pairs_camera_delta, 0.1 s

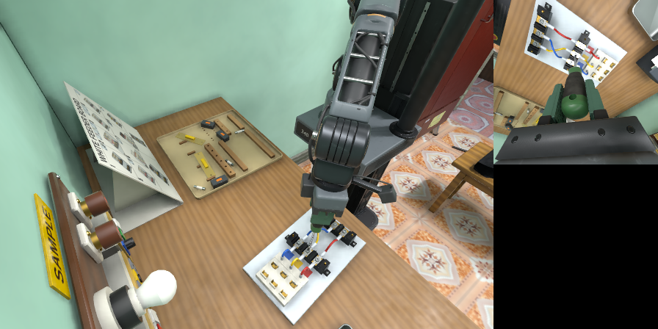R 152 95 565, 1 70 72, -13 71 -69, 31. Base. Camera 1484, 0 -70 -72

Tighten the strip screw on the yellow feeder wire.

position x=+1 y=+1 z=+3 rotation rx=+0.0 ry=+11.9 rz=+12.4 grip=-9 | base forward=+0 left=+0 turn_left=+0.0
